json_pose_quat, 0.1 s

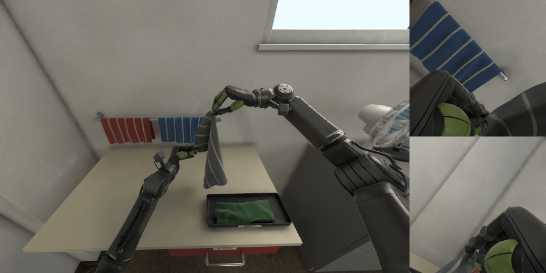R 553 -38 1178, 3 74 -67, 2 67 74, 0, tips 14 43 124, 24 53 126, 5 43 124, -13 47 122, -27 49 109. L 577 41 995, 50 -86 -7, -86 -50 -1, 0, tips 13 -42 124, 22 -49 125, 2 -47 125, -13 -47 122, -28 -49 109. Base. Head 0 34. Camera 112 -1 1380, 82 0 -57, 0 -100 0
{"right": {"position": [0.553, -0.038, 1.178], "rotation": [0.009, 0.016, 0.913, 0.407], "gripper": 0.000, "thumb": [0.014, 0.043, 0.124], "index": [0.024, 0.053, 0.126], "middle": [0.005, 0.043, 0.124], "ring": [-0.013, 0.047, 0.122], "little": [-0.027, 0.049, 0.109]}, "left": {"position": [0.577, 0.041, 0.995], "rotation": [0.338, 0.633, -0.367, 0.592], "gripper": 0.000, "thumb": [0.013, -0.042, 0.124], "index": [0.022, -0.049, 0.125], "middle": [0.002, -0.047, 0.125], "ring": [-0.013, -0.047, 0.122], "little": [-0.028, -0.049, 0.109]}, "base": [0.000, 0.000, 0.000], "head": [-0.002, 0.602]}

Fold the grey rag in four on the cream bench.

{"right": {"position": [0.553, -0.037, 1.178], "rotation": [0.012, 0.014, 0.913, 0.408], "thumb": [0.019, 0.071, 0.110], "index": [0.020, 0.034, 0.118], "middle": [0.005, 0.039, 0.120], "ring": [-0.013, 0.048, 0.122]}, "left": {"position": [0.577, 0.049, 0.998], "rotation": [0.329, 0.637, -0.380, 0.584], "thumb": [0.018, -0.071, 0.110], "index": [0.019, -0.032, 0.118], "middle": [0.005, -0.040, 0.121], "little": [-0.028, -0.050, 0.109]}}
